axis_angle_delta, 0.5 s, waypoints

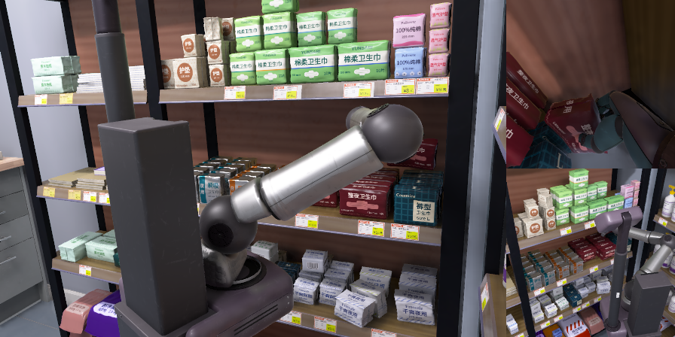R 711 -39 1070, 59 -36 -72, 80 34 49, 32, tips 16 20 125, 21 67 126, 3 66 126, -13 62 122, -27 62 109. Base. Camera -391 -607 1330, 64 73 -25, 74 -67 -7

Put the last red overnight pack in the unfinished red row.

position: -9.6 8.0 0.1; rotation: 0.10 -0.04 0.99 0.9; gripper: 1.7; thumb: -0.1 0.6 -0.1; index: 0.0 -0.1 -0.1; middle: 0.0 -0.1 0.0; ring: 0.0 -0.3 0.0; little: 0.0 -0.1 0.0
base: 0.0 0.0 0.0
